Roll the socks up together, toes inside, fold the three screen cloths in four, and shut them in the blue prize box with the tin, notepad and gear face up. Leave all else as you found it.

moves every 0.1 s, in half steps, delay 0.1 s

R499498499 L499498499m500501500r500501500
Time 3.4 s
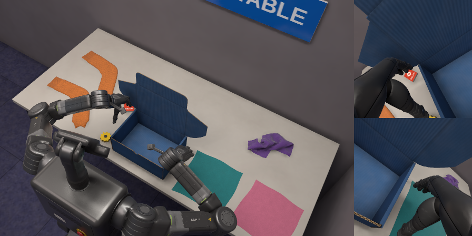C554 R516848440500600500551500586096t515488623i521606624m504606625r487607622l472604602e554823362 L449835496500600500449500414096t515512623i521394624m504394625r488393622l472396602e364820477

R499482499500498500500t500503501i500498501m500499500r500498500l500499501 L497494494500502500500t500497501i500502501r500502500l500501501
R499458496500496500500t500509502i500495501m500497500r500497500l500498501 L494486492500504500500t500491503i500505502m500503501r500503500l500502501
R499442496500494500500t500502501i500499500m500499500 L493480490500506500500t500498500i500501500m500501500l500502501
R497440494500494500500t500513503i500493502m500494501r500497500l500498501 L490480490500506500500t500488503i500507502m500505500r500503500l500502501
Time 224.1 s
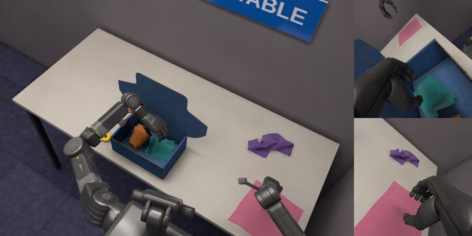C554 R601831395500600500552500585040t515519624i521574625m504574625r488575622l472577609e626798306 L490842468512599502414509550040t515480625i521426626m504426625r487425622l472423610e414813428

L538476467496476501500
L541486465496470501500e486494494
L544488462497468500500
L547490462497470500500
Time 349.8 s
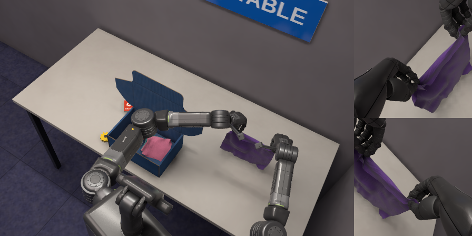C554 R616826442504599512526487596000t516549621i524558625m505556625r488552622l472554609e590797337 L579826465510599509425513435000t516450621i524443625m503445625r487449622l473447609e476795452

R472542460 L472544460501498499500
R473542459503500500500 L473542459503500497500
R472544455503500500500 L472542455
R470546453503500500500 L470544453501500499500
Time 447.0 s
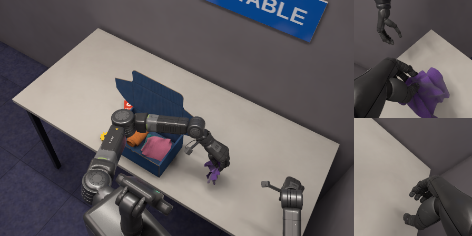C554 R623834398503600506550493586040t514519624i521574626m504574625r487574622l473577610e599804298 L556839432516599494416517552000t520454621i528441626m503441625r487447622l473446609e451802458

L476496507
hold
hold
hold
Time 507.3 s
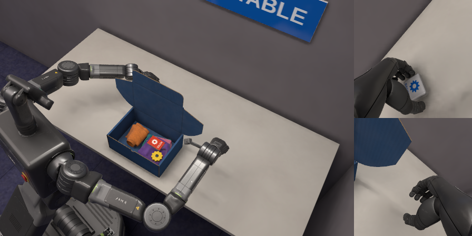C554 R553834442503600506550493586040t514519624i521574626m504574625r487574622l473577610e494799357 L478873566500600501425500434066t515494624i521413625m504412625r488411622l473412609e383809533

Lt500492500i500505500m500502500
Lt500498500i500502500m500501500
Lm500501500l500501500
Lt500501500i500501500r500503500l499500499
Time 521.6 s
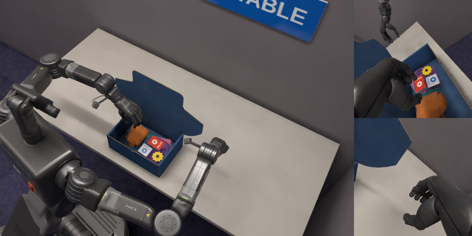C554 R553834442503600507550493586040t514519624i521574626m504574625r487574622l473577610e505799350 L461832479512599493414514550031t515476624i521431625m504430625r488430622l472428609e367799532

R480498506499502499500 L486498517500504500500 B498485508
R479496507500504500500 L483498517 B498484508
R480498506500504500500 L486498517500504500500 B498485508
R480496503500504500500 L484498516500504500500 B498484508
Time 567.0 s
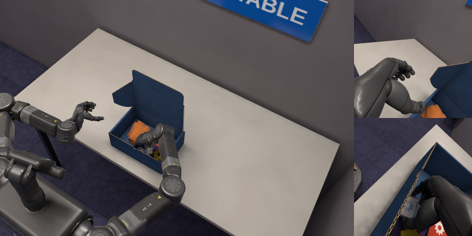C554 R475870463502600491410506544039t515510625i515583626m506544574r490540566l479539559e507808384 L424815481568557546557500418066t515494625i521413626m504413626r487412622l473410609e335793466

R500510497
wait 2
R500498497t500503500i500499500
Rt500508500i500493500
Rt500512500i500489500
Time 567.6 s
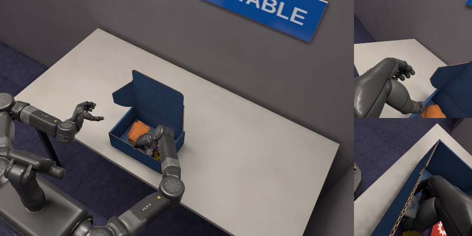C554 R475872463502600491410506544039t515510624i515585626m506544574r490540566l479539560e507809384 L424815481568557546557500417066t515494625i521413626m504413626r487412622l473410609e335793466

Rt500510500i500489500
Rt500501500i500498500
Rt501506499i501493499m500500498r500500498l500500498
Rt501512498i501487498m500500497r500500497l501500497
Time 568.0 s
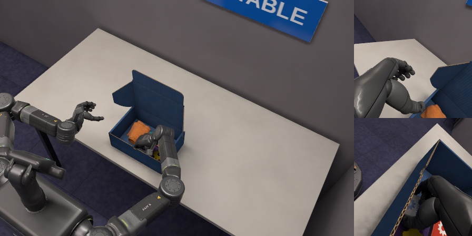C554 R475872463502600491410506544034t515513625i515581626m506544574r490540566l479539560e507809384 L424815481568557546557500418066t515494625i521413626m504413626r487412622l473410609e335793466

Rt501514498i501487498m500500497r500500497
Rt500516498i501485498m500500497r500500497l501501497
Rm500500497r500500497
Ri502485498m500500497r500500497l500500498
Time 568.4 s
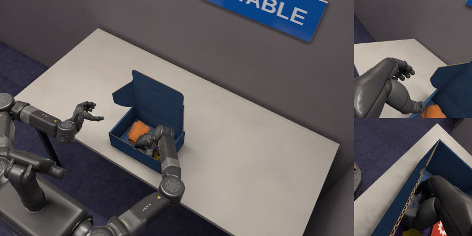C554 R475872463502600491410506544032t515514624i515579625m506544570r490540562l479540556e507809384 L424815481568557546557500418066t515494625i521413626m504413626r487412622l473410609e335793466

Rt501516498m500500497r500500497l500500498
hold
Rm500500497r500501497l500501498
R501494499500500503500
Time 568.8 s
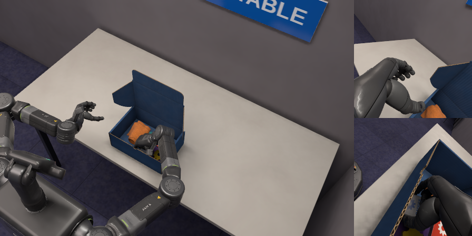C554 R475872463502600491410506544032t515514624i515580626m506544567r490540559l479540553e507809384 L424815481568557546557500418066t515494625i521413626m504413626r487412622l473410609e335793466

R500488500499500504500m500500497l500501498
R500484500494500506500m500501498r500501499
R499482499494502506500
R499486499496502507500
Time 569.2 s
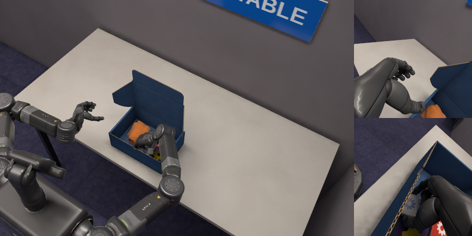C554 R475870463499599488410504544033t515514624i515580626m506544563r490541557l478541551e506808385 L424815481568557546557500418066t515494625i521413626m504413626r487412622l473410609e335793466

R500490500496502507500r499501499l500501500
R496494501494502506500
R490496504494504506500
R484498507496506507500
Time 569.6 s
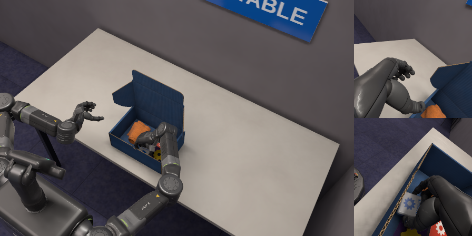C554 R474868463494599485411502546033t515514624i515580626m506545563r490542556l478542551e504808387 L424815481568557546557500418066t515494625i521413626m504413626r487412622l473410609e335793466

R479500510497506506500
R472500514497506506500
R469498514497506506500
R473498513497506506500
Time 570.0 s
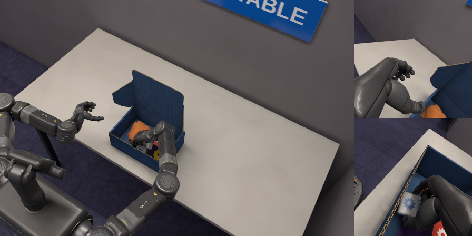C554 R469869466489598483413499550033t515514624i515580626m506545563r490542556l478542551e500810390 L424815481568557546557500418066t515494625i521413626m504413626r487412622l473410609e335793466

R480500509497506506500
R486502506497506506500
R493504501
R497506500
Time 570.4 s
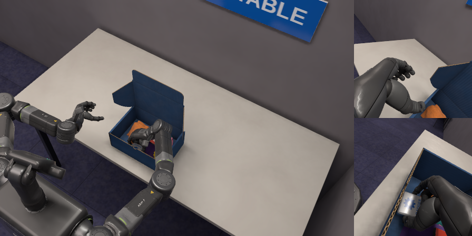C554 R465869468485597481415497553033t515514624i515580626m506545563r490542556l478542551e497811391 L424815481568557546557500418066t515494625i521413626m504413626r487412622l473410609e335793466

R499510499
R499512499
R499514499
R499510499
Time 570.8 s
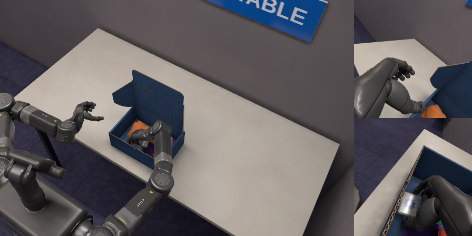C554 R465872468484597481415497553033t515514624i515580626m506545563r490542556l478542551e496812392 L424815481568557546557500417066t515494625i521413626m504413626r487412622l473410609e335793466

R500504497
hold
hold
hold
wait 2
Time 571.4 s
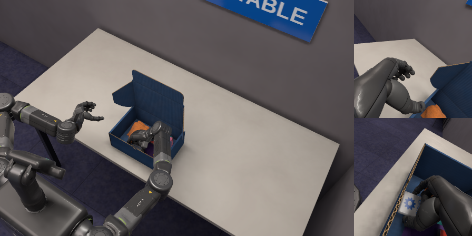C554 R464873468485597481415497553033t515514624i515580626m506545563r490543556l478542551e495813392 L424815481568557546557500418066t515494625i521413626m504413626r487412622l473410609e335793466

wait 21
Ri501484498m500500499r500501500
Rt501512499i501488499m500500501r500500501l501499501
Rt500502500i500497500m500499506r500500503l501498504
Rt500494500i500505500m500498508r500498508l501498507
Rt500493500i500506500m500500506r500499505l500499504
Rt500493500i500507500m500500506
Rt500497500i500503500r500500502l500500502
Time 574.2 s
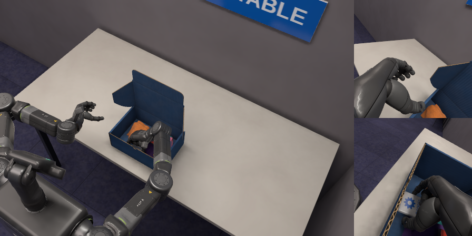C554 R465873468485597481415497553040t515509625i515585626m506544571r490541563l478540557e495813392 L424815481568557546557500418066t515494625i521413626m504413626r487412622l473410609e335793466

hold
Rr500500502
Rr500500502
Rl501499501
Rr500499501
hold
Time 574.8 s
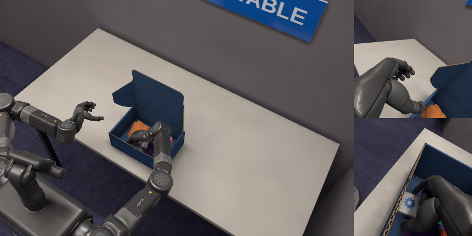C554 R465873468485597481415497553043t515507625i515587626m506543574r490540566l479539560e495813392 L424815481568557546557500418066t515494625i521413626m504413626r487412622l473410609e335793466

hold
R501474499504500499500e516482496
R503450500507500496500
R504434501508500494500
R503436500508500494500
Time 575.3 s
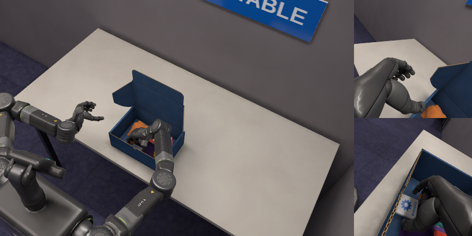C554 R465865469487598485415497553043t515507625i515587626m506543574r490540566l479539560e500808390 L424815481568557546557500417066t515494625i521413626m504413626r487412622l473410609e335793466

R501434499507502496500
R503430497506506497500
R504430496506506497500
R506428494506506497500e524458487
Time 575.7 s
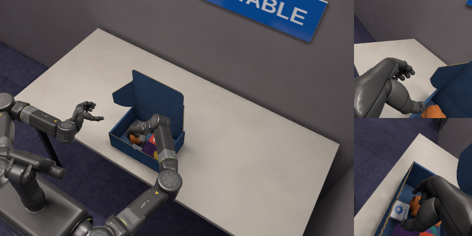C554 R466852469490599490417497555043t515507625i515587626m506543574r490540566l479539560e505802387 L424815481568557546556500417066t515494625i521413626m504413626r487412622l473410609e335793466

R507428493506506497500
R507428493506506497500
R508432494503506497500
R508438494503508497500
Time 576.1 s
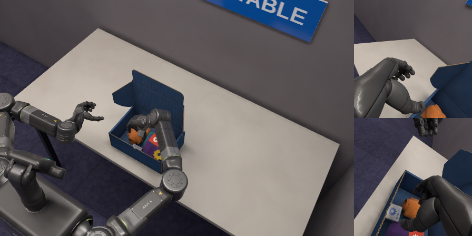C554 R467837469491599494419497559043t515507625i515587626m506543574r490540566l479539560e509794385 L424815481568557546556500417066t515494625i521413626m504413626r487412622l473410609e335793466

R508442494507516499500
R510444493510524501500e528468469
R510446493510528501500
R511450494510530501500
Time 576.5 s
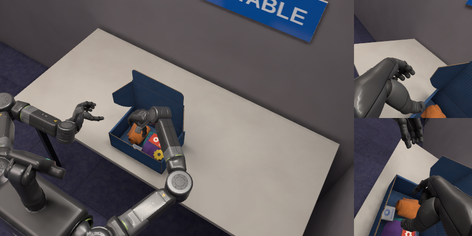C554 R469826468491600501429493570043t515507625i515587626m506543574r490540566l479539560e515787379 L424815481568557546556500417066t515494625i521413626m504413626r487412622l473410609e335793466

R513454496510530501500
R513452496510530501500
R513452496508530503500
R514454497508530503500
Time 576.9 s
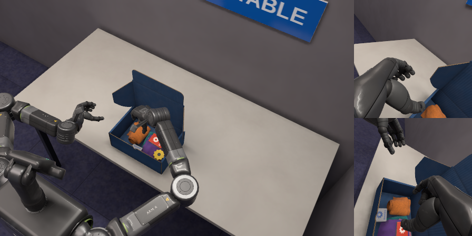C554 R472817468491599509446488583043t515507625i515587626m506543574r490540566l479539560e519781373 L424815481568557546557500417066t515494625i521413626m504413626r487412622l473410609e335793466

R513456499510530501500e511464475
R513458499510530501500e508464477
R513458499508530500500e506466480
R514458500508530500500e504468484
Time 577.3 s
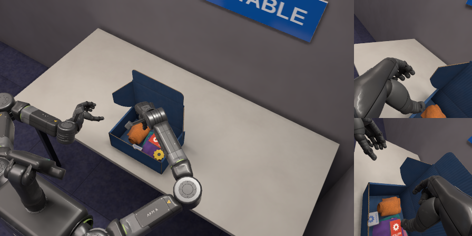C554 R475808469493598517465481592043t515507625i515587626m506543574r490540566l479539560e521774368 L424815481568557546557500417066t515494625i521413626m504413626r487412622l473410609e335793466

R513460501510530501500e501468484
R511458503510530501500
R511460503510530501500
R510456504510530501500
